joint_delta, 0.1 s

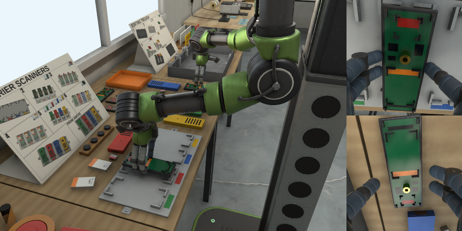R joints 35 -12 90 -38 -58 -112, 319 -458 53, 0 0 -100, -3 100 0, 65, tips 0 -42 145, 12 41 146, -12 41 146. L joints 8 -15 91 40 -85 74, 340 186 45, 1 -1 -100, 0 -100 1, 53, tips 0 35 145, 12 -35 147, -12 -35 147. Torso joints 816. Base. Camera 44 807 623, 27 -81 -52, -95 -32 0

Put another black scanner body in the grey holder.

R500500500500500500501t500500500i500500500m500500500 L503501499495499498485t500491499i500507500m500507500 B500500500
